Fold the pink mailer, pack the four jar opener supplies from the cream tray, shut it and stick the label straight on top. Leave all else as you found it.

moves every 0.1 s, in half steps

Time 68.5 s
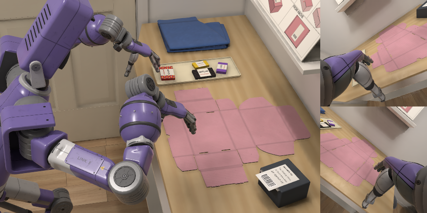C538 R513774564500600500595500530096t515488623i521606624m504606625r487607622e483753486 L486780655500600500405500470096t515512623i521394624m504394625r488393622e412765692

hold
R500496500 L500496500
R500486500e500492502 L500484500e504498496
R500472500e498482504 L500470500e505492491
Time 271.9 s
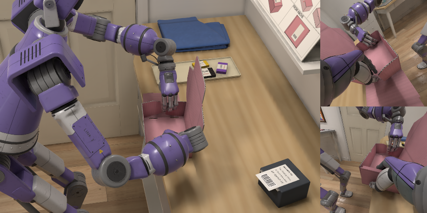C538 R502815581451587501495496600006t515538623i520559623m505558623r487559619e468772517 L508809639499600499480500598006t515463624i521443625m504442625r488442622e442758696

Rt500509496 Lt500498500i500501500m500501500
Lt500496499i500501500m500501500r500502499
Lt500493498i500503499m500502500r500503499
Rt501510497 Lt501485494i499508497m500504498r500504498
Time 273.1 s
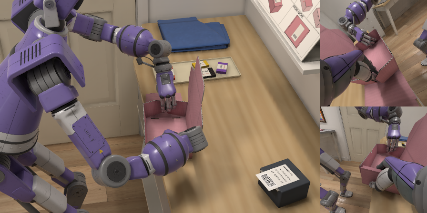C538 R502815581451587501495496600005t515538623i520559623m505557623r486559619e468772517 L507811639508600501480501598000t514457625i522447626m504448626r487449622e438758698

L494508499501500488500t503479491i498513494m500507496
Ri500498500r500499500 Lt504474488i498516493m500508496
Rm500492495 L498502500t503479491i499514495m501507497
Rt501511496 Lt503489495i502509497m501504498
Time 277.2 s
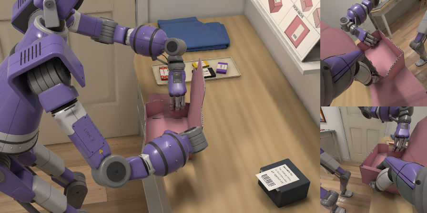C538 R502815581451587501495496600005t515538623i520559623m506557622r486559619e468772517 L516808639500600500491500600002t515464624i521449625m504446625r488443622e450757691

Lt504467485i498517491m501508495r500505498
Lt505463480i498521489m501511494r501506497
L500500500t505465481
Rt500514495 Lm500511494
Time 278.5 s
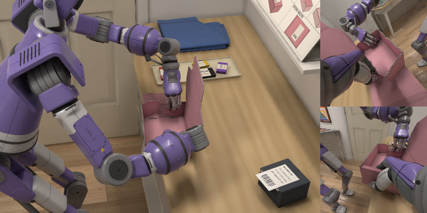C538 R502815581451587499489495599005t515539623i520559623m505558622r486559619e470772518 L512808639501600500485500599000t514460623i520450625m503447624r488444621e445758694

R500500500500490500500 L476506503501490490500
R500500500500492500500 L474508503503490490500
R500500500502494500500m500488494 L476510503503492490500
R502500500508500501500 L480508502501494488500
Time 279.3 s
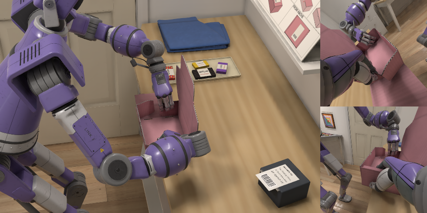C538 R502815581450586507487484598005t514537623i520558623m503556622r486559619e469773519 L506810640515599503477501597000t514460623i520450625m503447624r487444621e433758700

Lr501505498
Rm501490494
Rt502515495
hold
Rt502516494i499499499
Rt502513496i500502501m501498500r501500502
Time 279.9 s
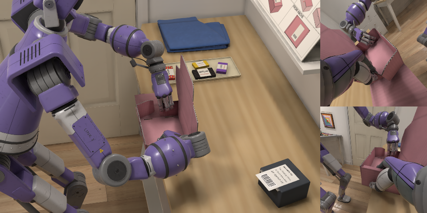C538 R502815581451587508488484598005t514537623i519558623m503556623r486559619e469773519 L505810640515599503477501597000t514460623i520450625m503447624r488444621e433758700

Rt503523491i501494499m501497500r501499502
R500506498t505534482i501485494m501493497
Rt505534482i500483493m501490495
Ri499483492m501488494r501494498 Lt504477490i499515493m501507497r500503499
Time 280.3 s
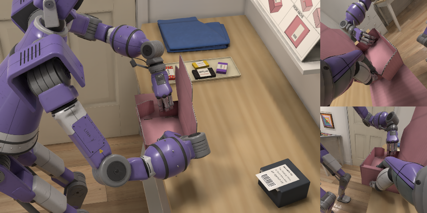C538 R502815581451587508488484598004t515539623i522558624m505558624r487559621e469773518 L505810640515599503477501597000t514460623i521450625m503447624r488444621e433758700

Lt501494498i500504498m500502499r500501500
Lt500501500i499499500m500499500r500499500
Li498498500m500498500r500498500
R498506500500502504500 Lt500501500i500498500m500498500r500498500
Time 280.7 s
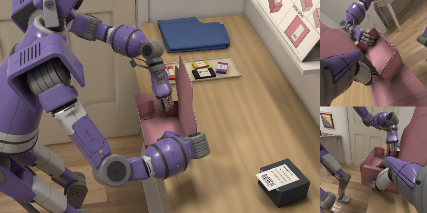C538 R502815581451587509488484598003t515539623i522558623m505558624r487558621e469773518 L505810640515599503477501597001t514463624i521448625m503445625r487443622e433758700

Lt500502500i499498500m500498500r500497500
Lt500506500i500491500m500494500r500494500
Lt501506500m501494500r500496500
Lt501503500
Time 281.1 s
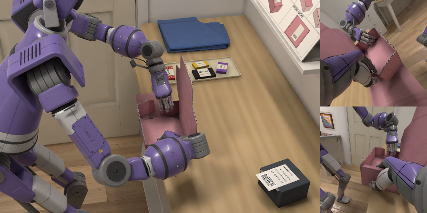C538 R502815581451587509489483598003t515539623i522558623m505558624r487558621e468773518 L505811640515599503477501597014t514468624i521439625m503439625r487438622e433759700

Lt501501501m501498501
hold
hold
L500492500t500503500i500496500m500497500r500497500
L500468500
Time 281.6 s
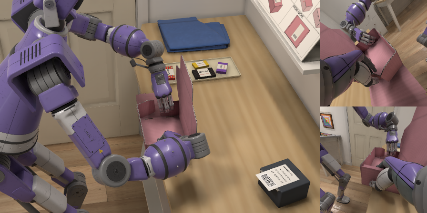C538 R502815581451587509489483598003t515539623i522558623m505558624r487558621e468773518 L505809640515599503477501597019t515470624i521436625m504436625r487436622e433758700

L500446500r500497500
L493442495496498502500e506474515
L484448484492496503500t500502500i500498500m500498500r500498500
Rt505533482m499487494 L468462467483490506500r500498500
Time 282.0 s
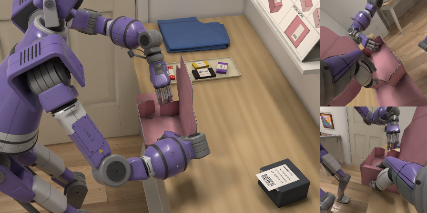C538 R502815581451587509489483598003t515539623i522558623m505558624r487558621e468773518 L503798637514599499475504597024t515472624i521434625m504434625r487433622e433754703

L455474455475484509500
L446482448473482509500
L445486444471482509500
L447490440471482507500
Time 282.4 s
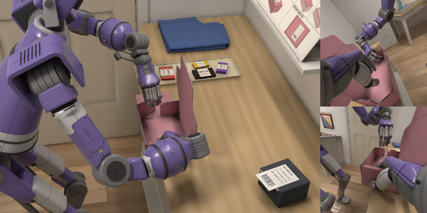C538 R502815581451587509489483598003t515539623i521558623m503557624r487558621e468773518 L491794625508598480461521590026t515473624i521433625m504433625r487432622e425755704

L450496435470480505500
L455504423472480503500
L460512416474480499500
L463516408473480497500
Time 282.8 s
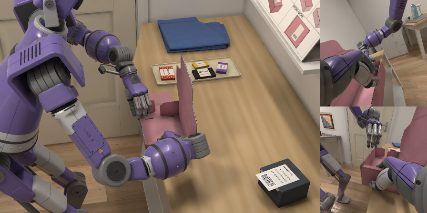C538 R502815581451587509489483598003t515539623i521558623m503557624r487558621e468773518 L482795608512592463448538577026t515473624i521433625m504433625r487432622e417763700

L466520409473480495500
L470524411475480495500
L477532422481484494500
Rm502487493 L489542439490490497500
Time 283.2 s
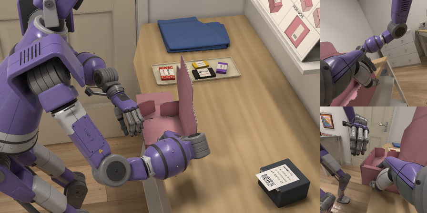C538 R502815581451587509489483598003t515539623i521558623m503557624r487558621e468773518 L476800589520584450441551562026t515473624i521433625m504433625r487432622e405777685

L503546457494496499500
L516534478498498498500
L523518491
L526508501
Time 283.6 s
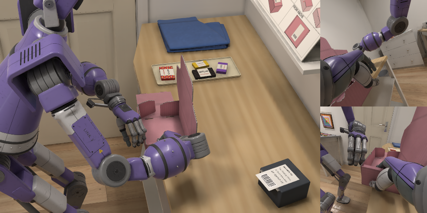C538 R502815581451587509489483598003t515539623i521558623m504557624r487558621e468773518 L480806585522583449440553561026t515473624i521433625m504433625r488434621e405781678

Rt504532483i498483492m501486492 L527504505
R500508498499502506500 L519504504
R498510498497502508500 L513504505r499497501
R498516498497500510500
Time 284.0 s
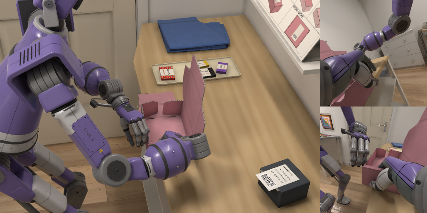C538 R503815581450586510490483598003t514539623i518558623m505557624r487558621e469773519 L482806585522583449441553561026t515473624i521433625m504433625r489435621e408781679

R498522498495500513500t503522490i501489496m500491495r501497499 Lr498495501
R496528498496500515500t501505498i501497499m500498499r500499500
R496532498494500517500t500501500i500499500m500499500 Lr498495501
R496534498t500501500r500499500 Lr498495502
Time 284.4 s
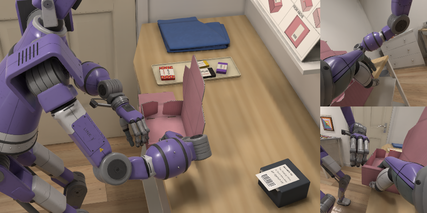C538 R503815581449585511490482598006t515538624i518559624m505558624r487558621e470773520 L482806585522583449441553561026t515473624i521433625m504433625r488434621e408781679

R496536498492500519500t500501501i502504502m499502501r501500500 Lr498494502
Rt501506498i503501500m499500500r500499500 Lr497494502
Rt501511496i502498499m499498499
Rt501510497m500498499 L510504503
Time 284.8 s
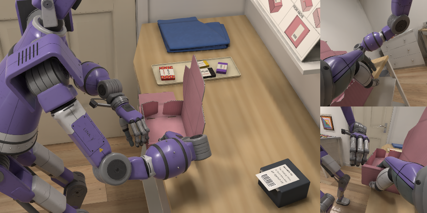C538 R503815581450586511489481598006t516538624i521560624m504559625r487558622e470773520 L482806585522583449441553561026t515473624i521433625m504433625r487433622e408781679

Lr498494501
Rt501511496i500497499m500498499r500498499
hold
Rt501516494i500494499m500497499r501497499
R496532498490502521500t503528487i499487495m500493497r501496499 Lr498493501
R494528499490502519500t505535480i499483492m500490495r501495498
R494524499490500515500i499483492
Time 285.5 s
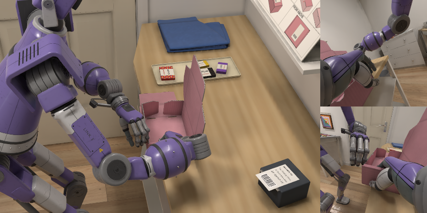C538 R503815581450586510489482598004t516540623i520559624m504558624r488558622e469773519 L482806585522583449441553560026t515473624i521433625m504433625r487433621e408781679

R494520499491500513500t505535480i500482492r500494498
R494516501r500494498
R494516501493500513500 L507496507504504504500t500497500i500503500m500503500r499499501
L498472520511512507500t501495499i500501500m500502499r500501501
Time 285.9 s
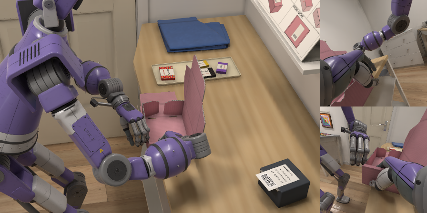C538 R503815581451587509490484598003t516541623i521559624m503559624r487558622e469773519 L482805586520584450441551563023t515472624i521434625m504434625r487433622e408781680

R492516499 L494452537519522506500t501485496i500507498m500504498
L498454555523526505500t502477493i500511497m501507498r501502500
L510466571523524505500t502483494m500505498
L524476584525522505500t499512503i500495502m500498501e551436563
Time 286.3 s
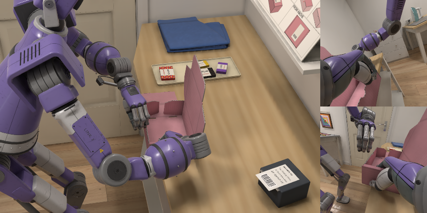C538 R503815581451587509490484598003t515541623i521559624m503559624r487558622e469773519 L482797597511591460451540577000t517453619i521443623m504440623r488435622e419771692

L532484589525522503500m500495502
L537486592525522503500t499515504m500496502
L540488590525522503500
L545494581523520503500t500502501
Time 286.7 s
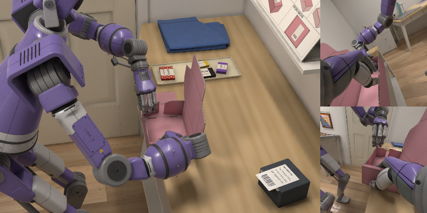C538 R503815581451587509490484598003t515541623i521559624m503559624r487558622e469773519 L490794619504598478465522591020t515471624i521436625m504436625r488435622e428758702

L553502577522520501500
L565510573522518501500
L570516565520516502500
L571520558518514502500
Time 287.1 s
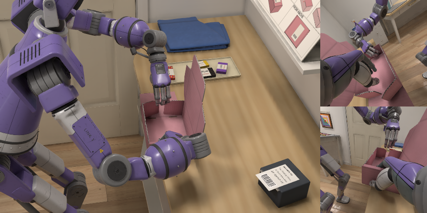C538 R503815581451587509490484598003t515541623i521559624m503559624r487558622e469773519 L503797634501600493477507597021t515471625i521435625m504436625r488435622e437754701

L564524551518514502500t500496500i500503500m500504500r500504500
L542534531512508501500t500493498i500503499m500501499
L519542512506504499500t500499500i500501500m500501500r500501500
L508546503t500497499i500501500m500501500r500501500
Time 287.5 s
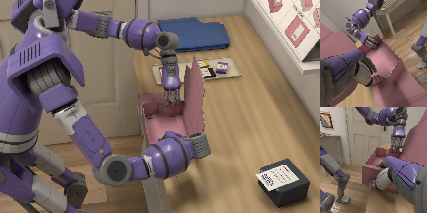C538 R503815581451587509490484598003t515541623i521559624m503559624r487558622e469773519 L511804640500600500483500599015t515467624i521438625m504437625r488438622e444755697

L506540501t501486496i500508498m500505499
L502524500t500502500i500499500m500500501
L500510500t500501500i500500501m500500501
L500502500t501496499i500503499m500502499
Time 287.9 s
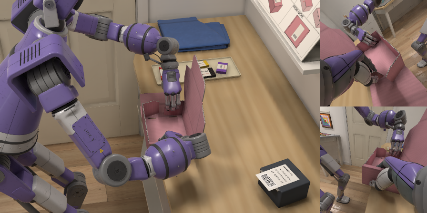C538 R503815581451587509490484598003t515541623i521559624m503559624r487558622e469773519 L511808641500600500483500599010t515464623i521440625m504439626r488439622e444756696

Lt502485495i500509497m500505498r500505500
Lt499503502i500501501m500503500r500504500
Lt499509503i500495502m500500501r500506499
Lt501493498i500503499m500501500r500503499
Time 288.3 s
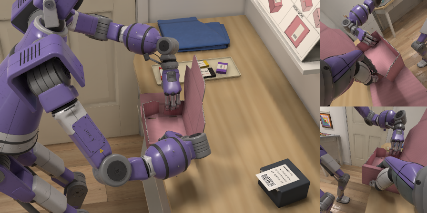C538 R503815581451587509490484598003t515541623i521559624m503559624r487558622e469773519 L511808640500600500483500599008t515464624i521441625m504442625r488444622e444756696

L502500500t503473488i499515494m500508497r500505498
Lt505463480i499521490m501511495r500506498
Lt504469482r501507497
Li501519491m501510495
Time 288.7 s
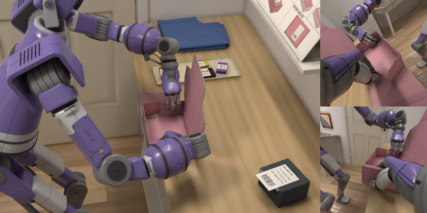C538 R503815581451587509490484598003t515541623i521559624m503559624r487558622e469773519 L511808640500600500483500599000t515457622i517445624m504444624r487444622e444757696

L502500502500498500500r501507497
Lm500510495
L500502502500498498500
L496506502501498492500
L492512503504498483500
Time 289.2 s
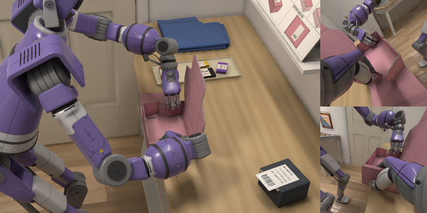C538 R503815581451587510490483598003t515541623i521559624m503559624r487558622e469773519 L511808640501600500483501599000t515457622i516445624m504444624r487444622e443757696

L490516503504500481500
L490518503504500481500
L492518503502498484500
R494516499493500513500 L494518503503498488500
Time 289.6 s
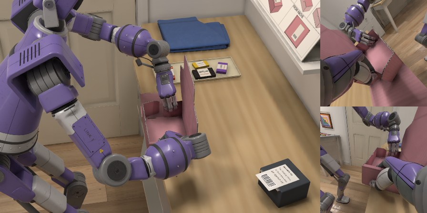C538 R503815581451587510490483598003t515541623i521559624m503559624r487558622e469773519 L509810640517599502483501599000t514456622i516445624m504444624r487444622e437758699

R494522499492500515500
R494526499490498517500 Lt506471483i503520490
R494532499488498519500
R494534499488500521500
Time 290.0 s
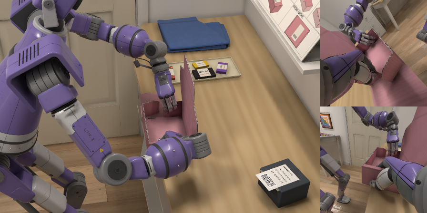C538 R503815581450586509490484598003t516541623i521559624m503559624r487558622e470773519 L509810640520598502483501599000t515456622i521445624m504444624r487444622e436758699

Li499518492
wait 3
Rt503528486i499486495m501492497r501495498
Rt502521491i499490497m501494498
Rt502517493i499492497m501495498r501496499
Rt501514495i499494498m500496499r500497499
Rt501511496i499496499m500497499
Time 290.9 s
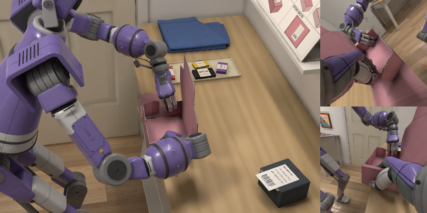C538 R503815581450586509491484598005t516540624i521560625m504560625r487559622e469773519 L509810640520598502483501598000t515457622i523445624m504444624r487444622e436758699

Rt500509497i500497499
Rt500508497
Ri500497499m500497499
Rt500507497
Rt500504499i500499500m500499500r500499500
Rt500501500i501500500m501500500r500501500
Rt500499500i500501500m500501500
Rt500500499
Rt500501500
Rt500501500i500499500
Rm500499500r500499500
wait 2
Rt500499499i500501499m500501499r500501499
hold
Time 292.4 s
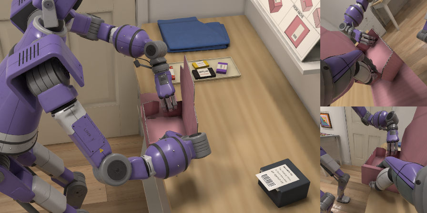C538 R503815581451586509491485598008t516538624i521562625m504561626r487560623e469773519 L509810640520598502483501598000t515457622i523445624m504444624r487444622e436758699

Rt500499500
Rt500498500i500502500m500502500r500502500 Lt506471484i497519491
L496516502
Rt500497501i500501501m500501501r500503500
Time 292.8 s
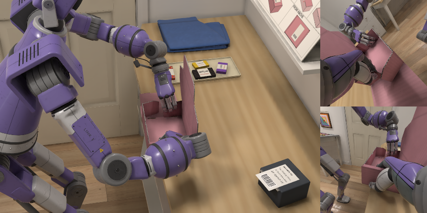C538 R503815581451586509491485598012t516536623i521564624m504563625r487563622e470773519 L509810640520598502483501599000t515456622i521445624m504444624r487444622e436758699

Rt500496501r500501500
Rt500496501i500498501m500499500
hold
Rt500498500
Rr501500500
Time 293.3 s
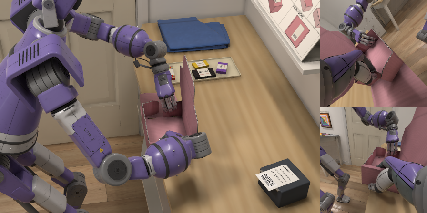C538 R503815581451586509491485598016t515532624i521563626m504563625r487564622e470773519 L509810640520598502483501599000t515456622i519445624m504444624r487444622e436758699

hold
Ri500501500
Rt500496500i500504500m500503500r500503500
hold
Rm500503500
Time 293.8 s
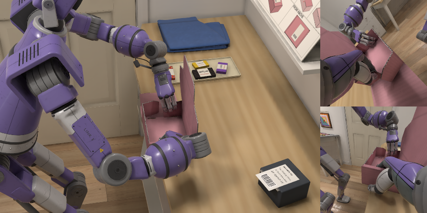C538 R503815581451586509491485598023t515528624i521566626m504566625r488567622e470773519 L509810640520598502483501599000t515456622i519445624m504444624r487444622e436758699

Rt500499500i499500500m500501500r499500500 Li500520490
Rt500496500i500503500m500504500r500503500
hold
hold
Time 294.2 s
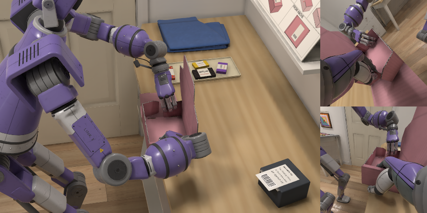C538 R503815581451586509491485598029t515525624i521569626m504569625r487569622e470773519 L509810640520598502483501599000t516457622i522445624m504444624r487444622e436758699

Rt500499500r500501500
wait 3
Rt500503500i500496500m500497500r500496500
Rt500505500i500494500m500495500r500494500
R492530499490498521500t500505500m500495500
R492526499492498517500t500504500m500496500
